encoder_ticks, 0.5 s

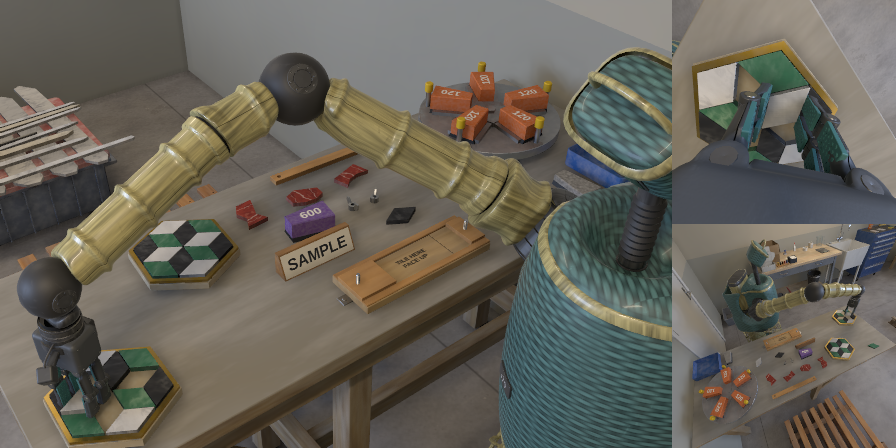R joints 122 13 46 75 -48 -69 -21, 877 -30 51, 0 0 -100, 89 -46 0, 42. Torso joints 485. Base. Camera 526 816 1039, -5 -79 -62, -100 7 0
3436,2196,2569,2906,1506,1263,1808,42,485,0,0,2048

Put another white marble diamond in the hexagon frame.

3434,2193,2568,2904,1506,1264,1807,37,485,0,0,2048
